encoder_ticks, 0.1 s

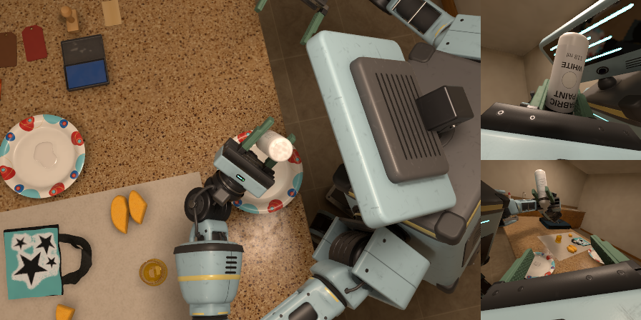R joints 75 28 -20 111 -65 70 -55, 440 -67 313, -10 99 -7, 89 12 43, 110. L joints 135 76 -108 132 45 57 39, 317 160 392, -21 -83 52, -93 1 -36, 41. Torso joints 433. Camera 245 419 1303, 11 -19 -98, -84 -55 1
2902,2365,1823,3310,1312,2842,1421,110,3581,2913,822,3547,2559,2697,2497,41,433

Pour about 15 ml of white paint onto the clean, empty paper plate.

2903,2367,1825,3310,1313,2843,1421,110,3438,2890,702,3514,2329,2731,2400,31,433
